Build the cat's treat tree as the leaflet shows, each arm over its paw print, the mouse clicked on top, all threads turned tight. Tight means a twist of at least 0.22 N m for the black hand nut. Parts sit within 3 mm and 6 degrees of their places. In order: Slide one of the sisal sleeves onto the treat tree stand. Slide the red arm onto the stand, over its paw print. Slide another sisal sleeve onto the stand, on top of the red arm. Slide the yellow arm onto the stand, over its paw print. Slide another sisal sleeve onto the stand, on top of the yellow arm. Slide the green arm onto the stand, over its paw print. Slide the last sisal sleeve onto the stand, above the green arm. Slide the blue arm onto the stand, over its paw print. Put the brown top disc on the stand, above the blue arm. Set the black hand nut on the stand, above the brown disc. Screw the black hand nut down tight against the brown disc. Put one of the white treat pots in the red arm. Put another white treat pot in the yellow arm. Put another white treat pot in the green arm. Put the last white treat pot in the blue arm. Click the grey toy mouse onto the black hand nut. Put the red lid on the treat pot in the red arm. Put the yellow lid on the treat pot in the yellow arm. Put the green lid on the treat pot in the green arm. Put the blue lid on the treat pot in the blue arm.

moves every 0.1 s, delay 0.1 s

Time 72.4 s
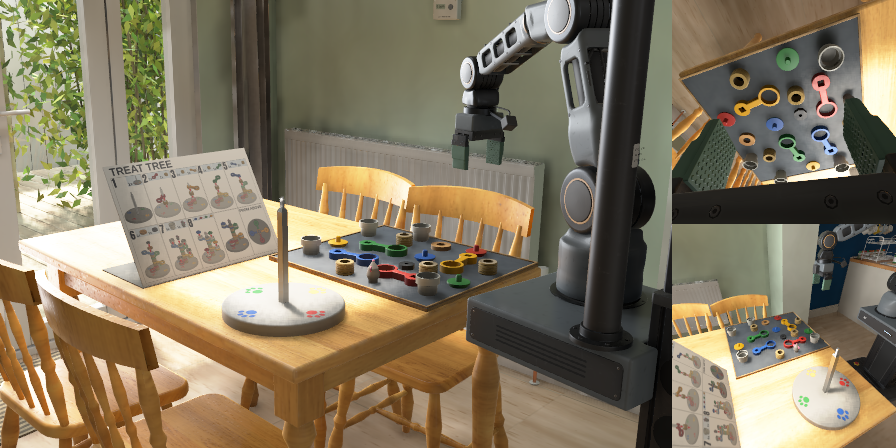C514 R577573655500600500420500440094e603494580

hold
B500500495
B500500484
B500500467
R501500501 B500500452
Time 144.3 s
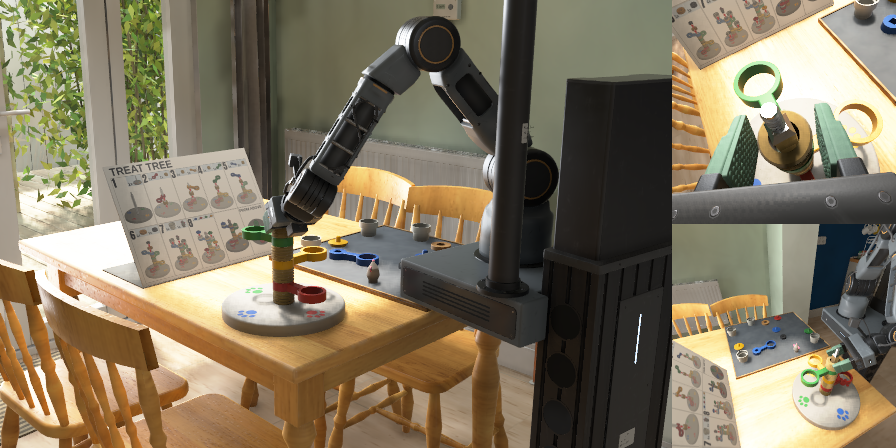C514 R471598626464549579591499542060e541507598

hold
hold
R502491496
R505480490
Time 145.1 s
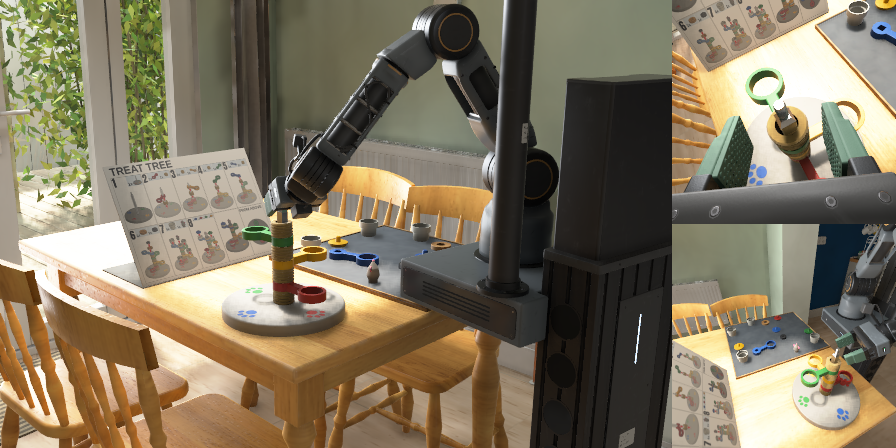C514 R475584619466550580592499540061e552499597

R520493504496509499500
R529505515495513498500
R538515525491521498500
R545522530487529498512
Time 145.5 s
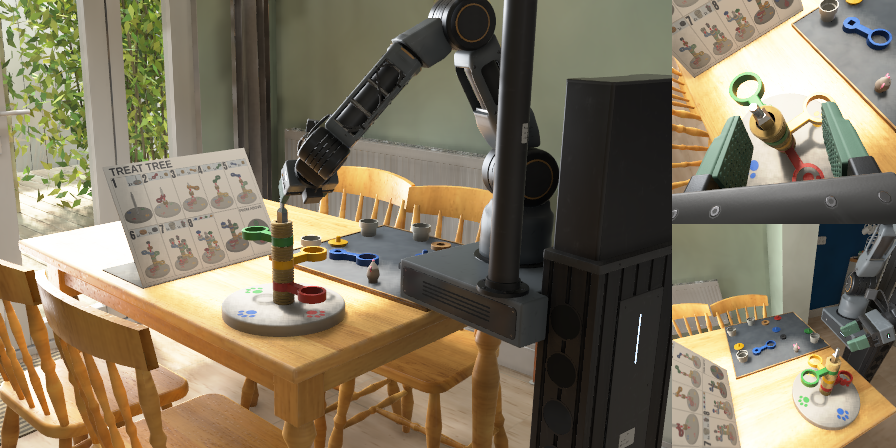C514 R486582622481557580597499524061e556497600

R548526532484536500500
R547527533482541502500
R544528536481543505500
R539529538482543508500
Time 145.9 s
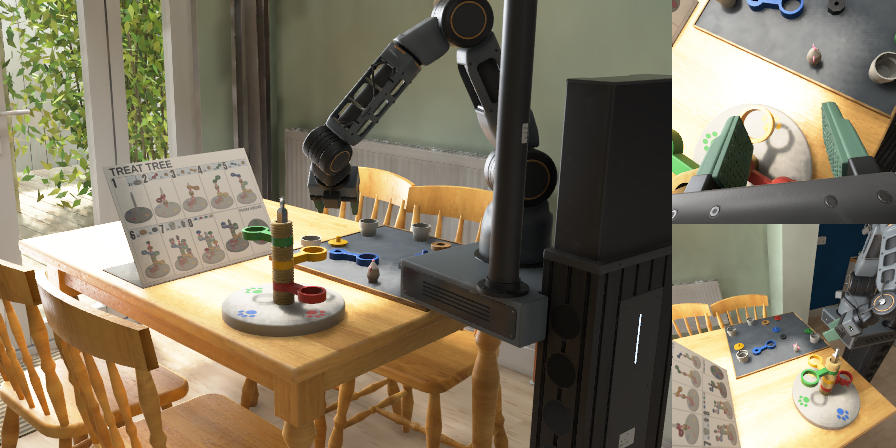C514 R507594637521575562595499468066e556496610

R532529540484543511500
R525528543487542513500
R518527546489542515500
R511527549491542517500
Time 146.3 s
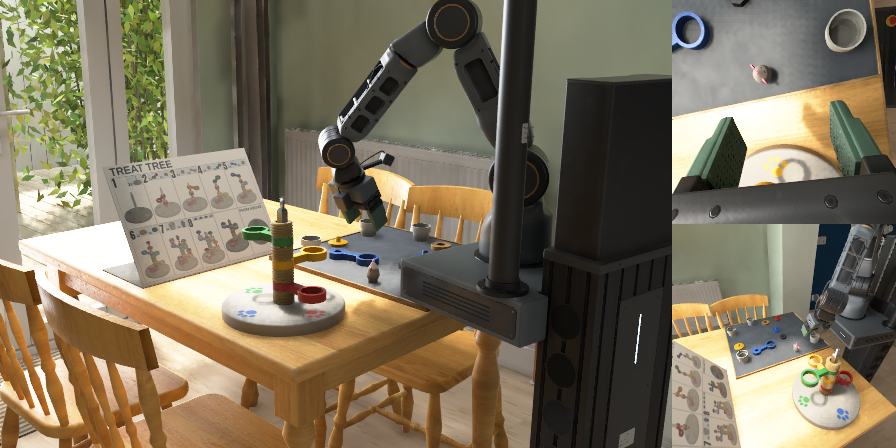C514 R520607655534591522555499416073e555499625

R505526551495541518500
R500525553498540518500
R498524555500535516500
R497524556502529513500
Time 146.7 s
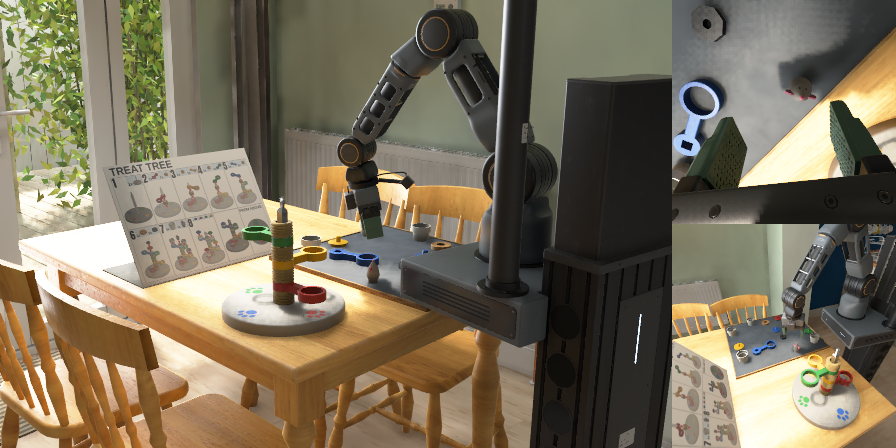C514 R522617675517599499501499400073e555504639

R497524554503521509500
R497524547502512505500
R498520533502505503500
R499516519
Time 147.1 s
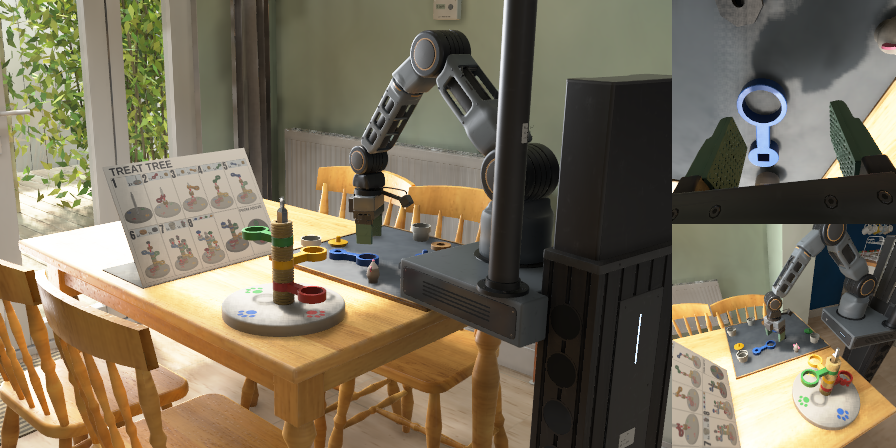C514 R521629701501600498467499406073e554517657

R499508507501499500500
hold
R499500500
R499500500
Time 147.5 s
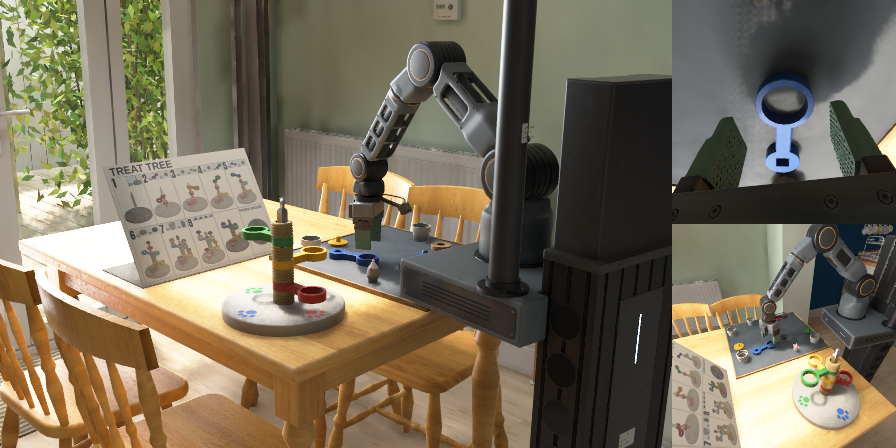C514 R521632704501600499467500406073e553519659

R499501500
R500507500
R500514500
R500519500
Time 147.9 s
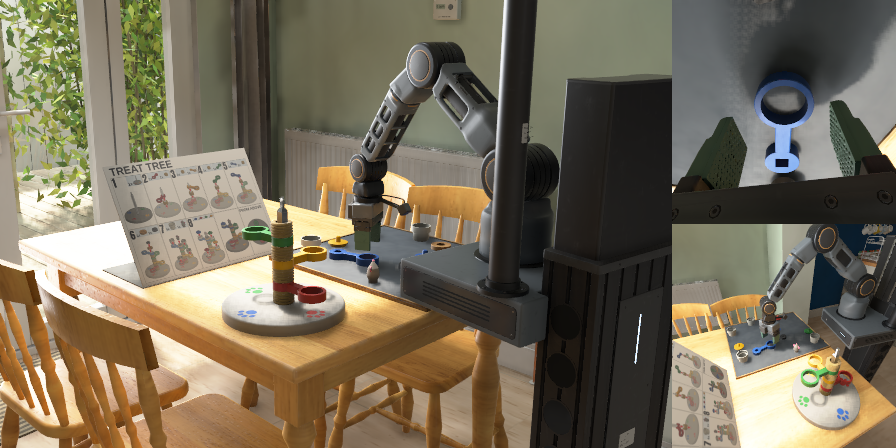C514 R520635704501600499467500406073e552521660

R500520500
R500518500
R500513500
R500507499
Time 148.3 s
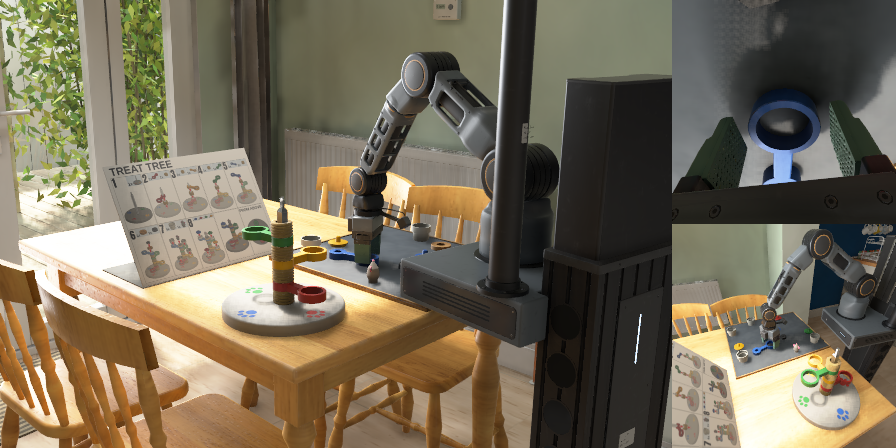C514 R520643704501600499467500406073e550526663

hold
hold
R500500500500500500473
hold
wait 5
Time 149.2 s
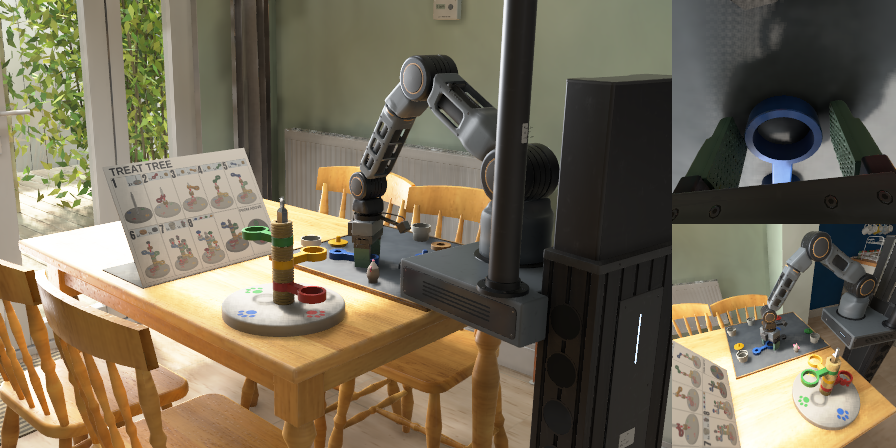C514 R520644704501600499467500406073e550526663

hold
hold
hold
hold
